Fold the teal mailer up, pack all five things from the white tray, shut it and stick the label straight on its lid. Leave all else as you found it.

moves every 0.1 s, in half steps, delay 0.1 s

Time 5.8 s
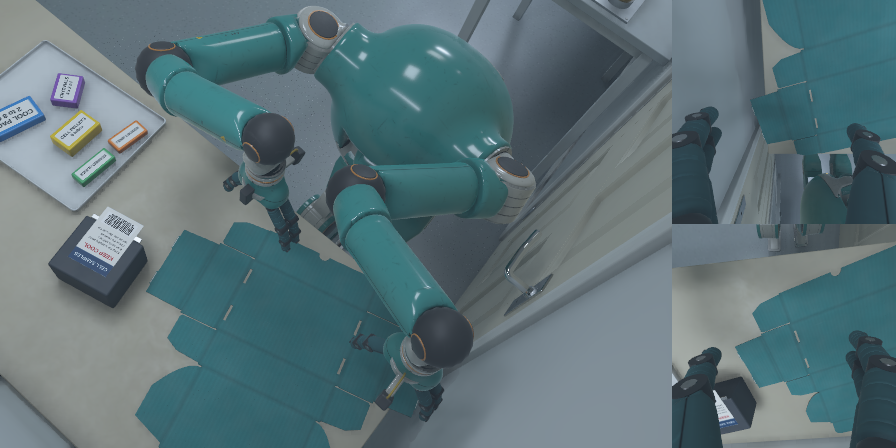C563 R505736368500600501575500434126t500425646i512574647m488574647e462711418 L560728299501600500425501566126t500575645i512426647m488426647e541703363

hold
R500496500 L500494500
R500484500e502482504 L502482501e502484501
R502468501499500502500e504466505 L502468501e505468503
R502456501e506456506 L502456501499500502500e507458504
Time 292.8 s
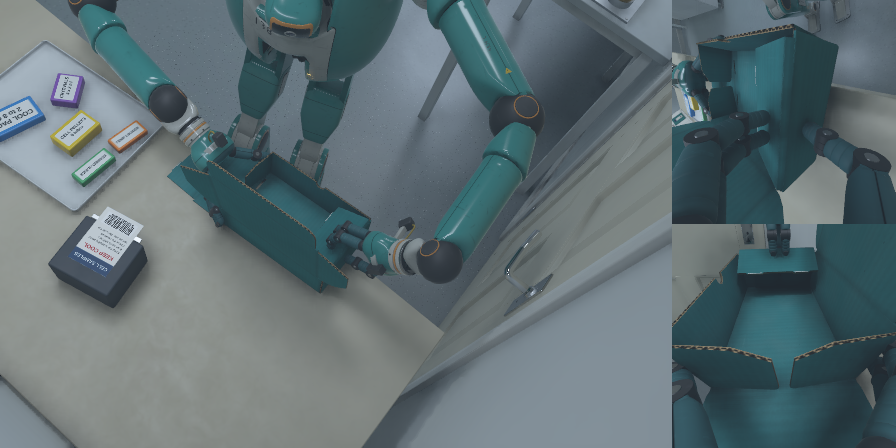C563 R502770395574534442438498421126t500408634i512592635m488589637e414751489 L545758362448577537563563455045t500533645i512472646m488471646e612702405

L495506504499500497500t500506501i500494501m500494501
L499504502i500498500m500498500
Lt500499500
L500502500
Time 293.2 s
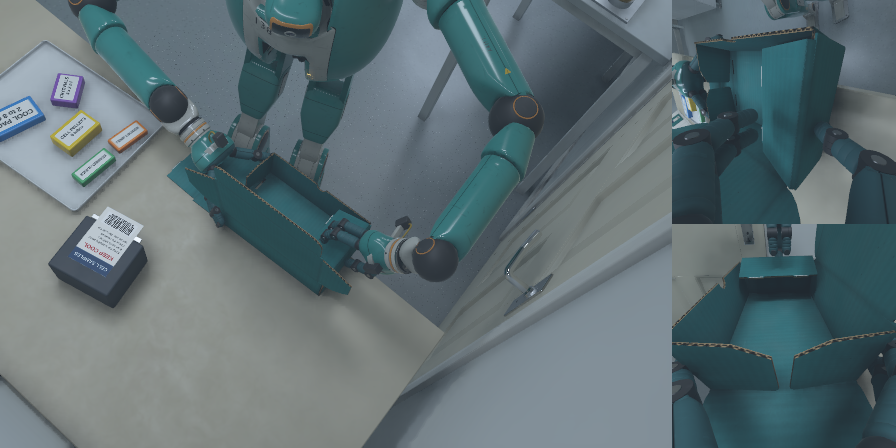C563 R503770395574534442438498421126t500408634i512592635m488589637e414751489 L545759363449578537563562454057t500540646i512466647m488466647e612702405

Lt500496500
Lt500500499i500501500m500501500
L499506502494500491500i500505500m500505500
L496516502481502477500
L496522502474502466500i500505500m500505500
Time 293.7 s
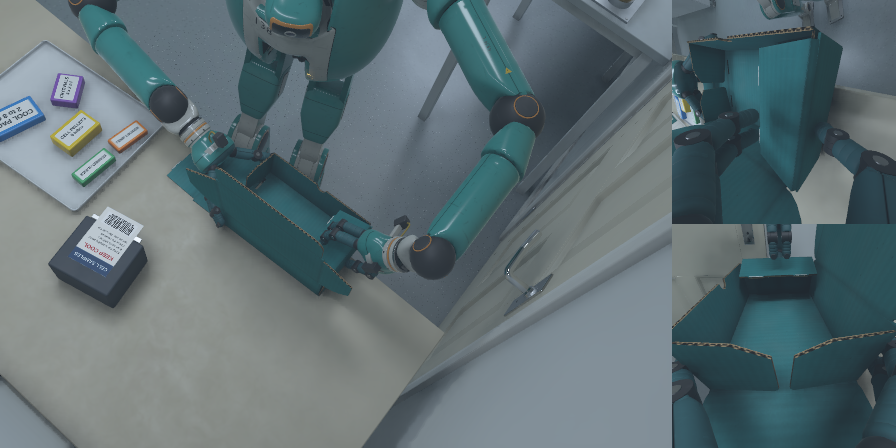C563 R503770395574534442438498421126t500408634i512592635m488589637e414751489 L545761363456584532568554450055t500541645i512469647m488469647e612700405

L493522503474500463500i500505500m500505500e493468496
L493522503474500466500i500505500m500505500e489470495
L496522502474500466500i500505500m500505500
L499524502476500467500t500499500i500501500m500501500
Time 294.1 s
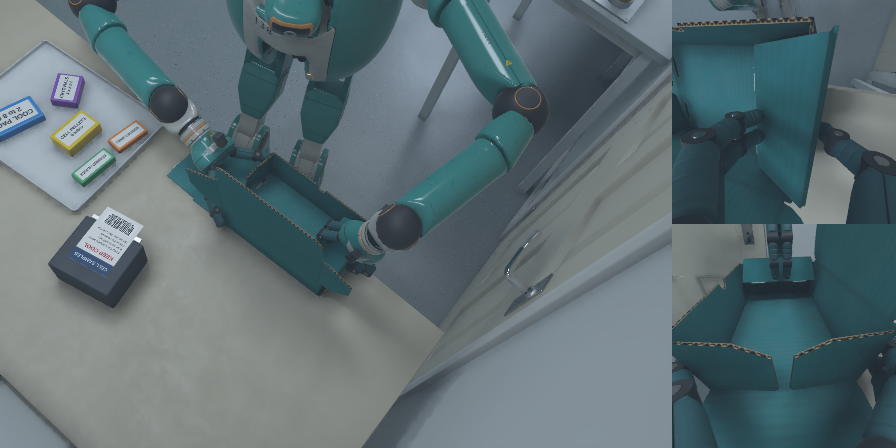C563 R503770395574534442438498421126t500408634i512592635m488589637e414750489 L544765363481597514578523442050t500540645i512473647m488473647e610694404

L502530501478500468500t500494500i500504499m500503499
L500522500481500474500
L500516500483500478500t500494500i500504499m500504499
L501514498487498483500t500495500i500504500m500504500
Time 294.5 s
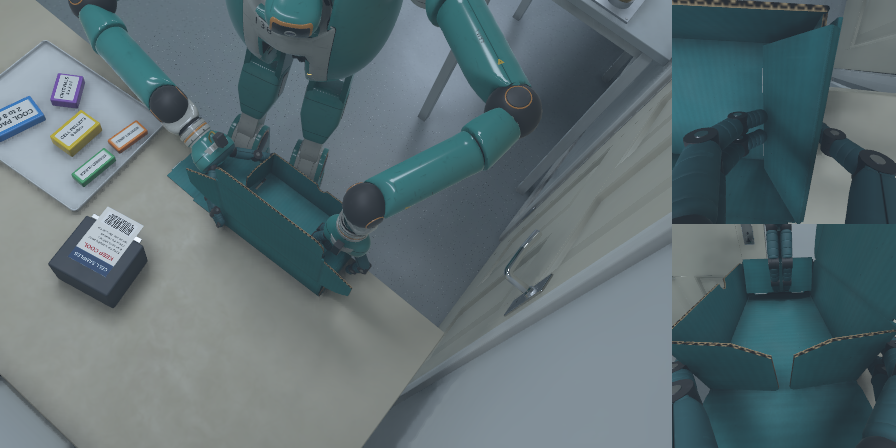C563 R503770395574534442438498421126t500408634i512592635m488589637e414750489 L545770363502600499580498440042t500535645i512476646m488476646e605693402

L502510497492500490500t500496500i500504500m500504500
L504504498t500496500i500504500m500504500
L505502499500500500500t500496500i500505500m500504500
L505500499503500502500t500496499m500504499
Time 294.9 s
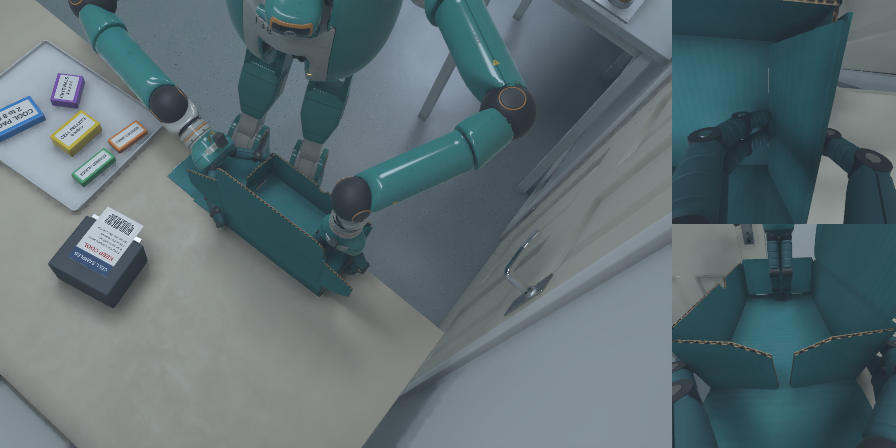C563 R503770395574534441438498421126t500408635i512591636m488589637e414750489 L545771362506600495580492441034t500531645i512480646m488480646e604693401

L505500496506500506500t500496499i500505499m500504499
L506498494506500509500t500495499i500506499m500505499
L506496494507500511500t500495499
Rt500501500 L506496494507500511500t500494499i500506499m500505500
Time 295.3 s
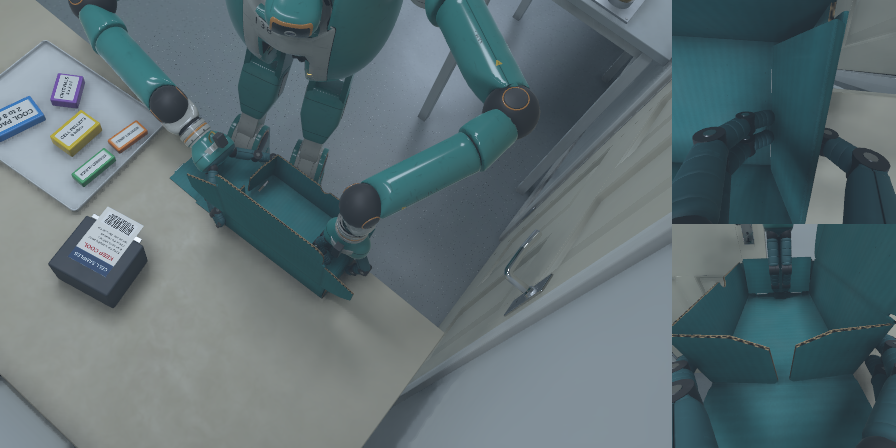C563 R503770395574534441438498421126t500408635i512591636m488589637e414750489 L546771362500600500580500440027t500527645i512484646m488484645e606694402

L508498495507500511500t500493499i500506499m500505500
L505500496506500509500t500493499i500507498m500506499
L502500497504500505500t500492498i500507498m500507498
L500500500503500502500t500492498i500508498m500508498
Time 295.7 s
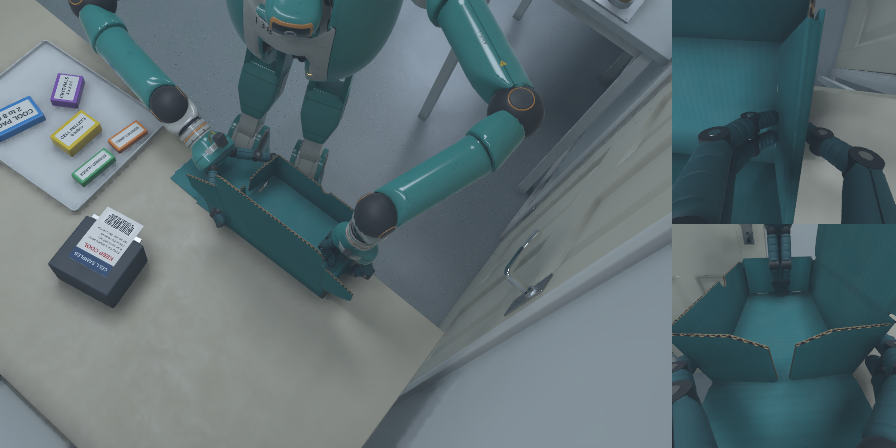C563 R503770395574534441438498421126t500408634i512590636m488589637e414750489 L547771361494600504580508441017t500522644i512488645m488488645e608695403

Lt500492498i500508498m500507498
Lt500492498i500507498m500507498
Lt500490497i500506498m500506498
Lt500490497i500506498m500506499
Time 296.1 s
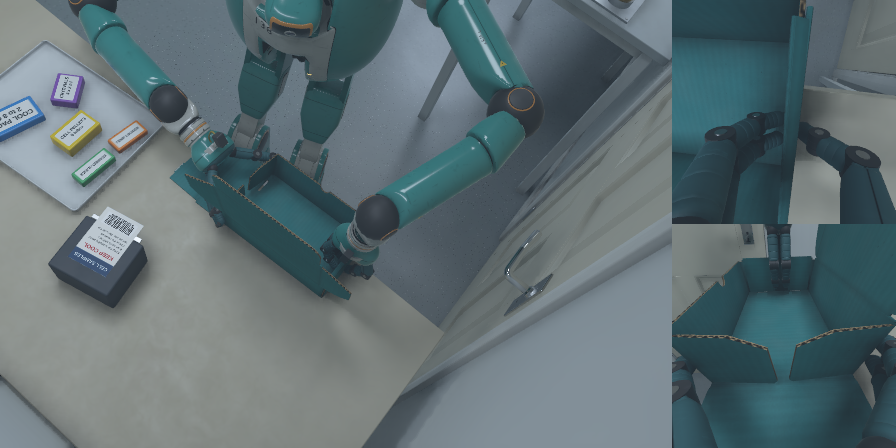C563 R502770395573534441438498421126t500408634i512591636m488589637e414750489 L548771361493600505580508441007t500518643i512494644m488494644e608695403

Ri500498501 Lt500489497i500506498m500506499
Lt500489496i500507498m500507498
Rt500501501 Lt500488496i500508497m500508497
Ri500499501 Lt500487495i500510496m500509496
Rt500499500i500501500 Lt500486495i500510496m500510496
Rt500498499i500502499m500502499 Lt500485494i500511496
Rt500497497i500503498m500504497 Lt500484493i500511495m500511495
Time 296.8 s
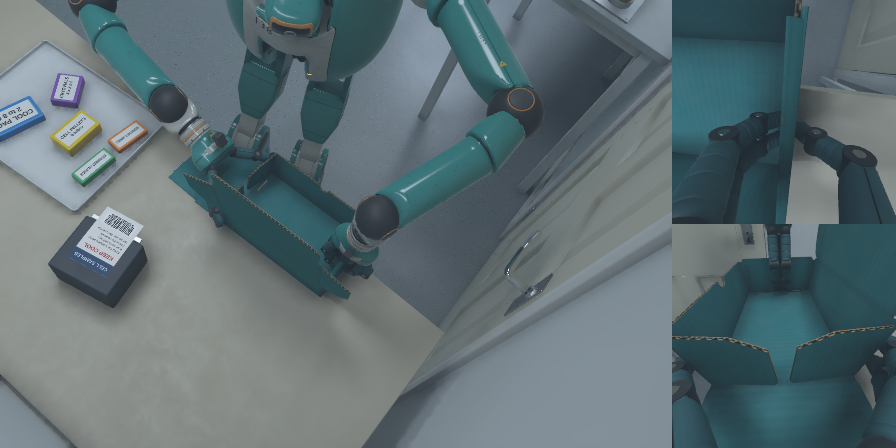C563 R503770395574534441438498421126t500406634i512593634m488589637e414750489 L547771361493600505580509441004t500516644i512495645m488495645e608695403

Rt500496496i500504497m500505496 Lt500483492i500513494m500513494
Rt500493493i500510493m500513491 Lt500482492
Ri500508495m500511493 Lt500481491i500514493m500514493
Rt500495496
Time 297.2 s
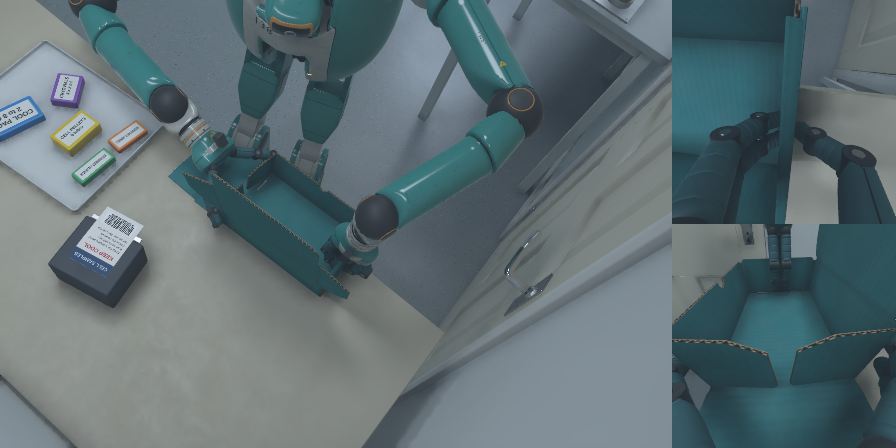C563 R503770395574534441438498421126t500400628i512601630m488600630e414750489 L547771361493600505580509441004t500516644i512495645m488495645e608695403

hold
Rt500499499
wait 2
R491500506
R480498514500502500500
R473494521503502502500
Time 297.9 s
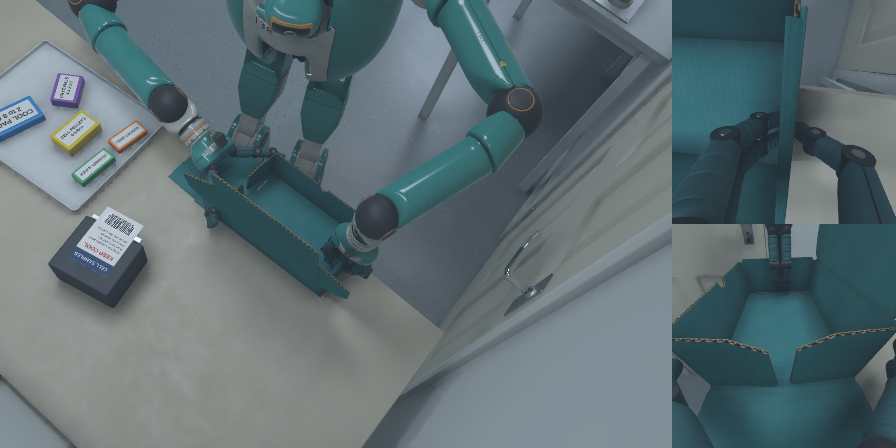C563 R501770396573534441438498421126t500398626i512603628m488603628e413750491 L547771361493600505580509441004t500516644i512495645m488495645e608695403

R471488524507502507500
R472482530513500513500
R475480537519500519500
R482484526516500517500
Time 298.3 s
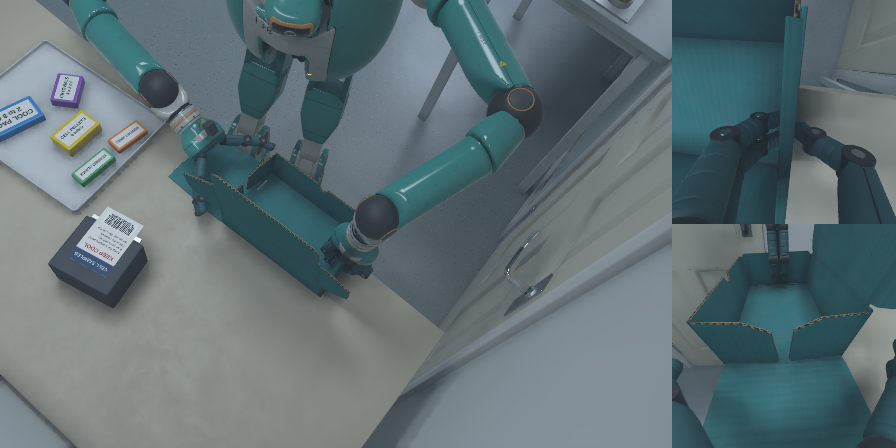C563 R495767402570544444438499422126t500398626i512603628m488603628e407745494 L547771361493600505580509441004t500516644i512495645m488495645e608695403

R491494511
hold
hold
hold
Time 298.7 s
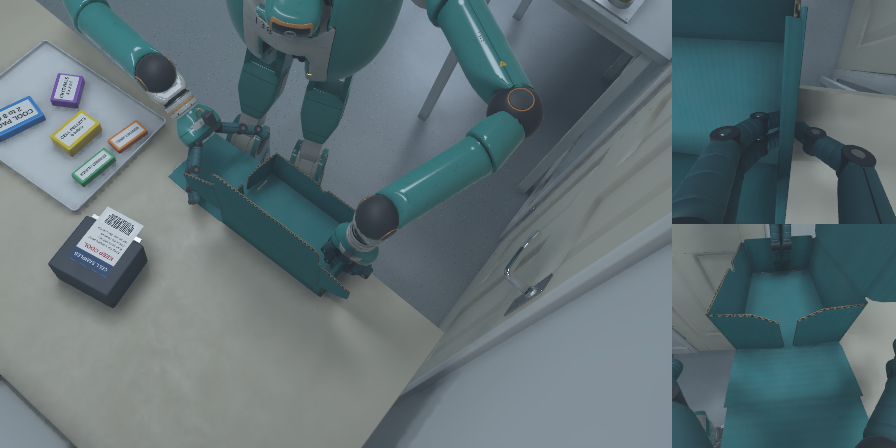C563 R493766405568550446438500422126t500398626i512603628m488603628e406744494 L547771361493600505580509441004t500516644i512495645m488495645e608695403

Rt500502502i500497502m500497502
Rt500509508i500490508m500490508
Rt500518515i500480514m500480514
Rt500524517i500476515m500477515
Rt500520513i500479512m500479512
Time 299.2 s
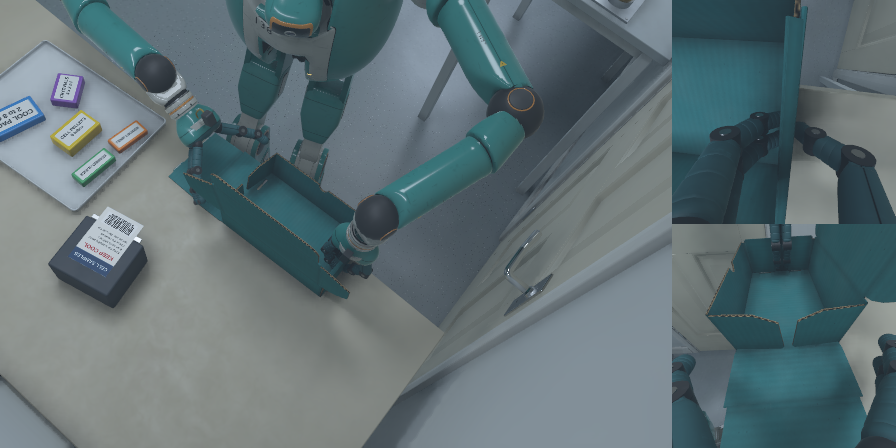C563 R493766405568550446438500422126t500413638i512587640m488587640e406744494 L547771361493600505580509441004t500516644i512495645m488495645e608695403

Rt500512507
hold
hold
R503480502502502504500t500502500i500497500m500498500 L499500497500504500500
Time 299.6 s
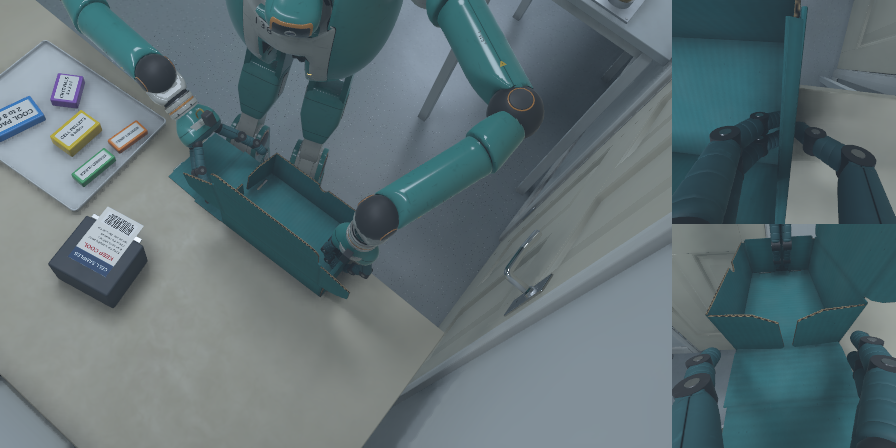C563 R493766405568550446438500422126t500425645i512574646m488574647e406744494 L547771361493600505580509441004t500516644i512495645m488495645e608695403

R506458501506504506500t500510500i500490500m500490500 L499500497500508500500
R510450499506504509500t500512500i500488500m500488500 L498500499500508500500
R513454498508502510500t500511500i500488500m500489500
R518458490507502511500t500508500i500489500m500489500
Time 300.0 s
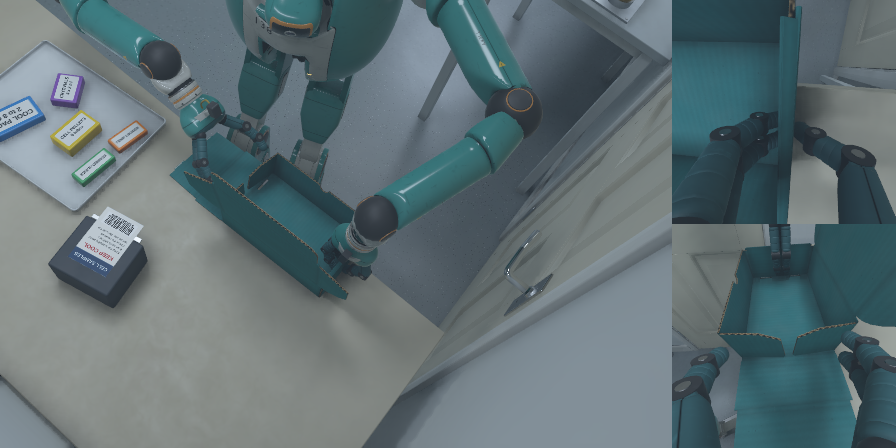C563 R495757405563557447436500423109t500437646i512562647m488562647e406740487 L547771361494600506577509437004t500516644i512495645m488496645e608695403

R525464482505502515500t500506500i500489500m500489500 Lt500482492i500515493m500514493
R531474477504500516500t500506500i500489500m500489500
R532482475503500514500t500506500i500489500m500489500
R530486474503500514500t500507500i500488500m500489500
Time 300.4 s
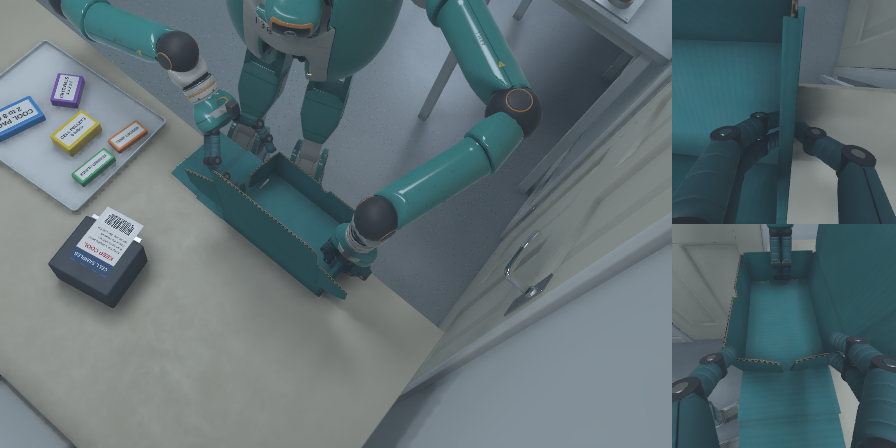C563 R501751400556565448436495424089t500444646i512549647m488550647e412735474 L547771360494600506577509437004t500516644i512496645m488496645e608695403

R528486473502500515500t500507500i500488500m500489500
R528486473502500515500t500508500i500488500m500488500
R530488474503500514500t500509500i500488500m500488500
R531492472502500513500t500509500i500488500m500488500
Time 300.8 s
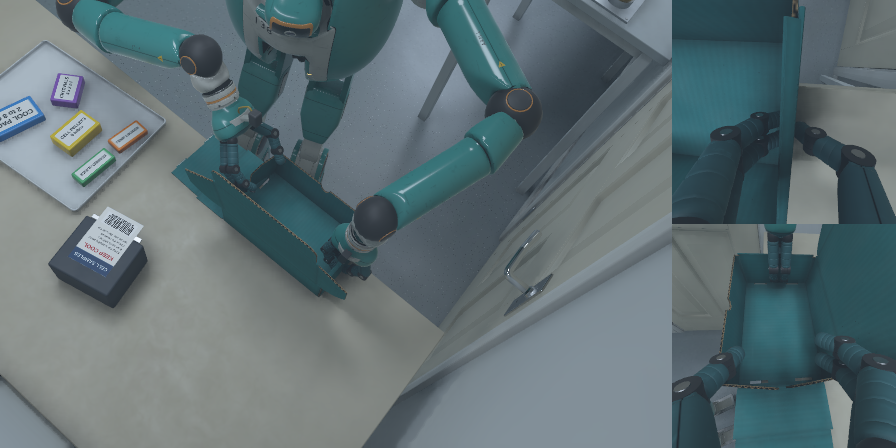C563 R507748394548572450437490423066t500453646i512536647m488537647e420729463 L547771360494600506577508437004t500516644i512496645m488496645e608695403

R531498472502500513500t500509500i500495500m500490500e535474458
R530504474501500510500t500509500i500495500m500495500
R527512474500500507500t500512500i500497500m500496500
R522520479t500512500
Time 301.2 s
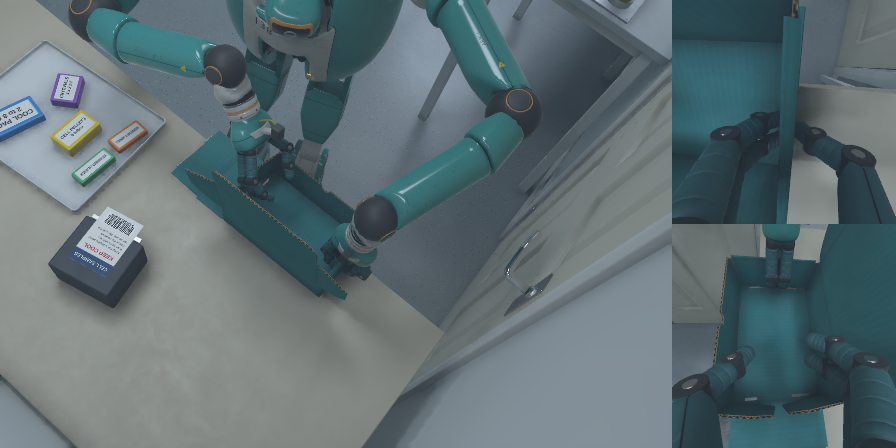C563 R514749388543576451438485423047t500464646i512529647m488528647e428725455 L547771360494600506577509437004t500516644i512496645m488496645e608695403

R519524481t500505499i500494499m500494499
R518528483t500503500i500499500m500499500
R515528483t500502500
R514528485m500502500
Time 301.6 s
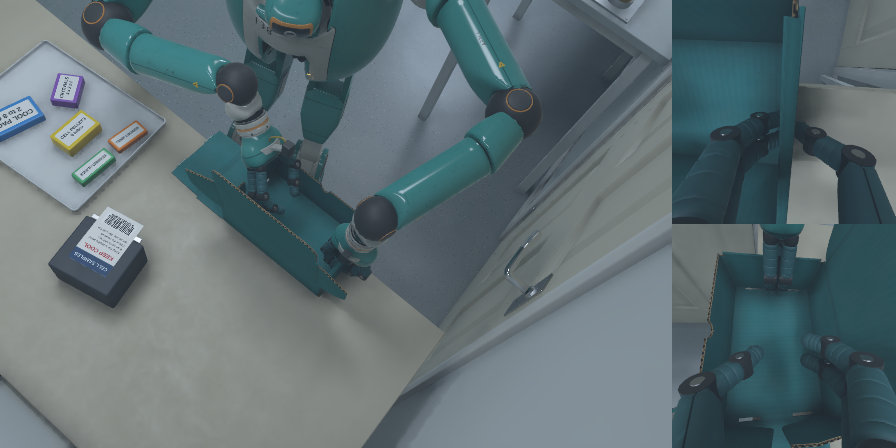C563 R518755384543576451438485423038t500471646i512526647m488525647e432728453 L547771360494600506577509437004t500516644i512496645m488496645e608695403

R512530488
R510532492
R507534493
R509536494
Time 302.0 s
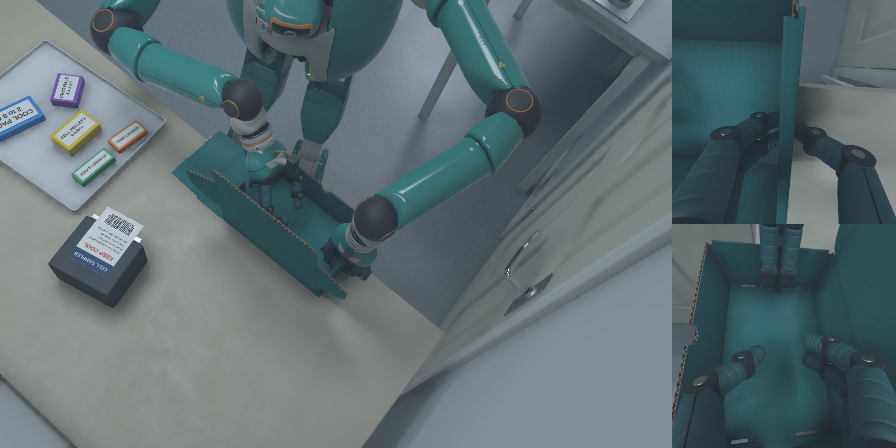C563 R520762382543576451438485423037t500472646i512526647m488526647e435731454 L547771360494600506577509437004t500516644i512496645m488496645e608695403

R509540494
R507542493e511512502
R507540493
R505526496
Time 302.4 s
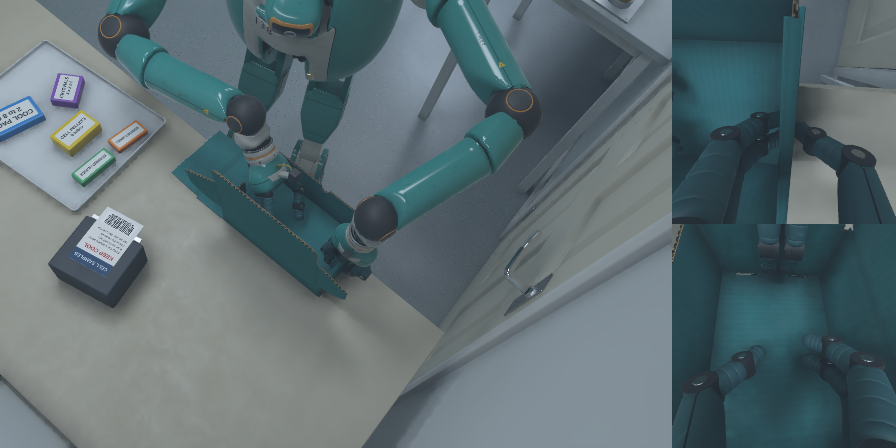C563 R522771380543576451438485423037t500472646i512526647m488526647e438734454 L547771360494600506577509437004t500516644i512496645m488496645e608695403

R502518501
R500512500
R498516499
R497520498501502503500t500499500
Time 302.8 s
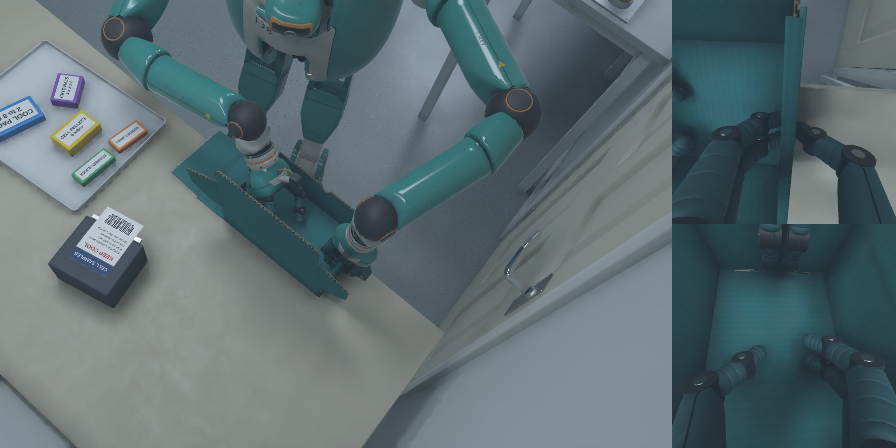C563 R522772380544575451438485423036t500474645i512526647m488526647e438736455 L547771361494600506577508437004t500517644i512496645m488496645e608696403

R497524498
Rt500498501
hold
Rt500496502
hold
Rt500495502 Lt500486494i500511494m500511495
L501494498495504497500t500495498i500504498m500504498
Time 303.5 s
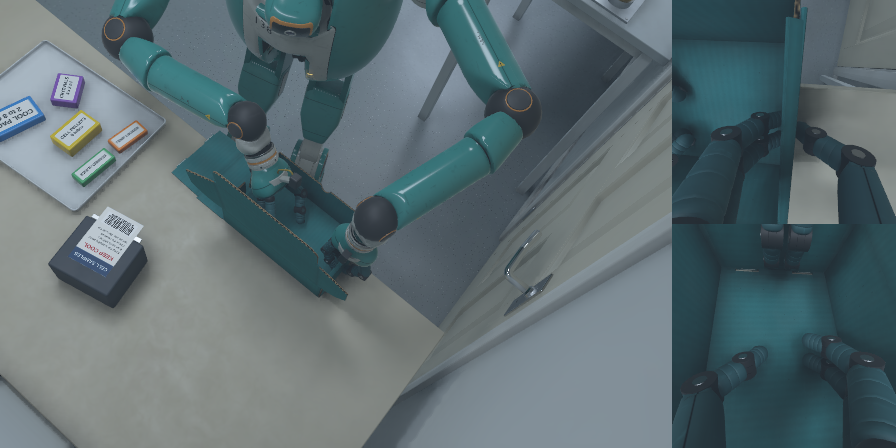C563 R523773381544575451438486423035t500475644i512526647m488527646e438736455 L547771361494600506577508437004t500517644i512496645m488496645e607696403

Rt500494503 L502492497493510493500t500501500i500499500m500499500e497484498
L503490495490516489500t500502500i500498500m500498500
L501488494490520489500t500503500i500498500m500497500
Rt500493503 L501490494490524489500t500504500i500498499m500496499
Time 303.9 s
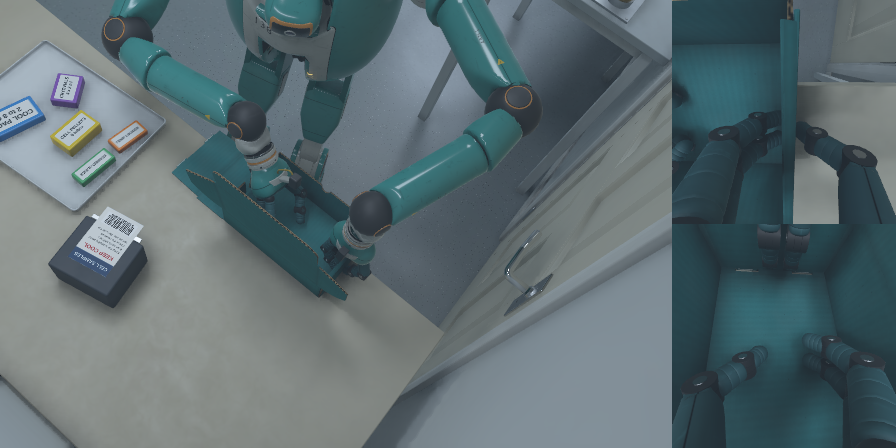C563 R523773381544575451438486423035t500474645i512526647m488527646e438736455 L547770360500600500571500430009t500518644i512492647m488494646e606693402

L501492494489526491500t500513501i500482499m500484500
L500492496484526488500t500521501i500471498m500478501
Rt500492502 L500490496479528485500t500519501i500471498m500476502
L498490496473528483500t500511500i500474497m500481501
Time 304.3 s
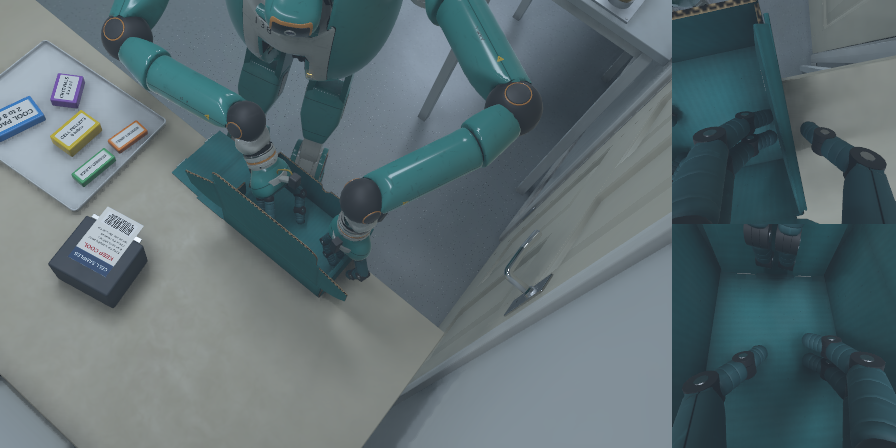C563 R522773381544575451438486423035t500474645i512526647m488527646e438736455 L548768359507599489556486418042t500533645i512471646m488478646e606691402

L497490498467526482500t500502500i500483497
R497524498t500492502 L497488501465526484500i500490498
L497486501466526486500i500503501m500497500
Rt500491502 L499488502470524488500i500510503
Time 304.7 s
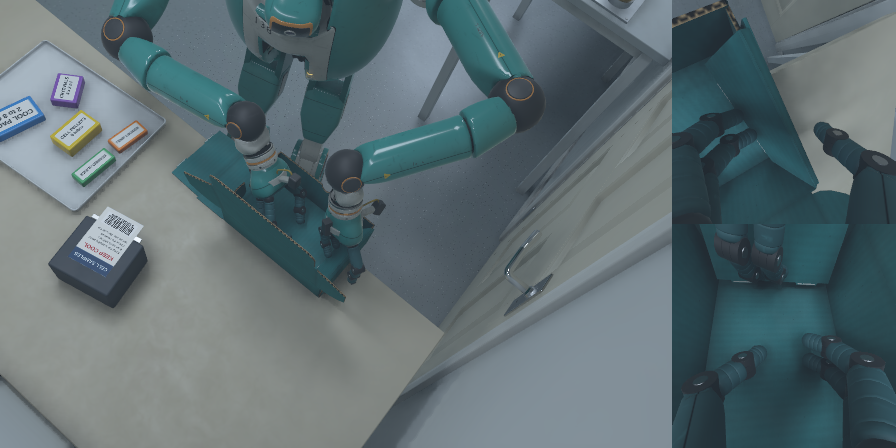C563 R522773380544575451437486423036t500473645i512526647m488527646e438736455 L547765359515592463535460415066t500539645i512450643m488463647e606688402

L500490500473524491500i500514503
L499490497476522493500i500515502
L500488496482522496500i500516501e512490507
L502490492488524497500i500517501e520486510
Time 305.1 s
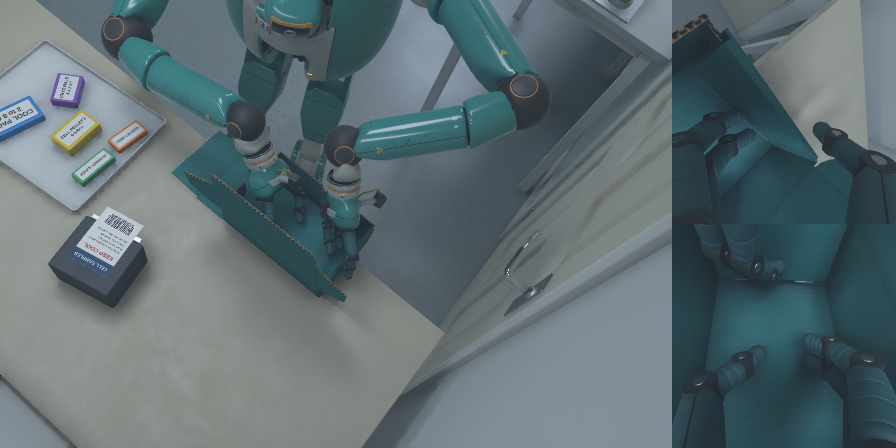C563 R522772380544575450437486423037t500473645i512526647m488527646e438736455 L546762360511582444517443420064t500539645i512454646m488462647e609687403

L504490490492526498500i500518500
L505492491497532498500i500518499
L505490489501536498500i500518499
L504494486502536497500i500518498
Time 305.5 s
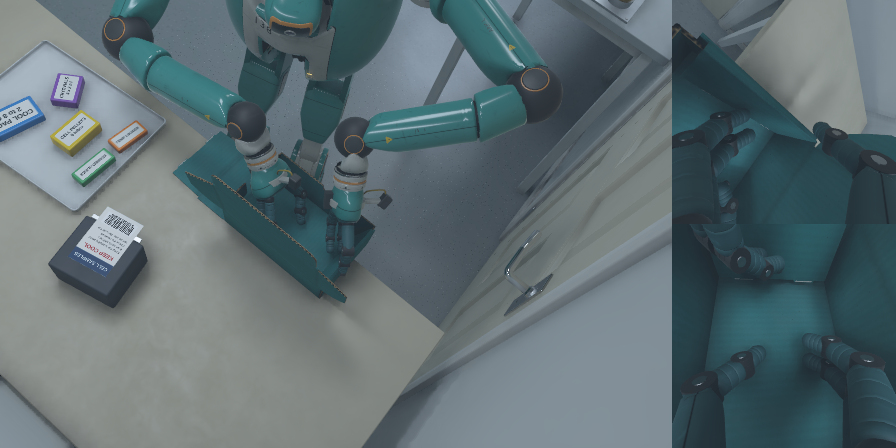C563 R523772380544575450437486424037t500473645i512526647m488527646e439736455 L544759360498580440499440420062t500539645i512458648m488462647e615684407

Rt500491502 L504498486502536497500i500518498
L504502486501534498500i500517497
L506504487498528499500
L507506488497518498500
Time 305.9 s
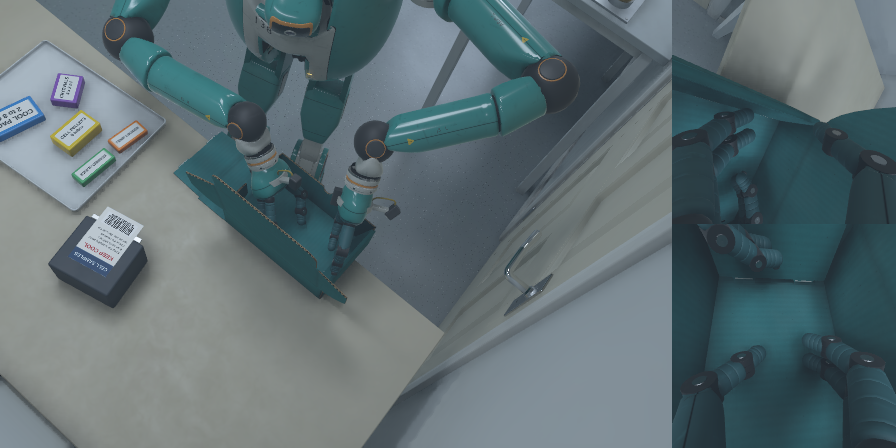C563 R523772380544574450437486424037t500473645i512526647m488527646e439736455 L543759359483581444479442421059t500539645i512463647m488462647e620683410

L507506485i500514498
hold
hold
L509504485
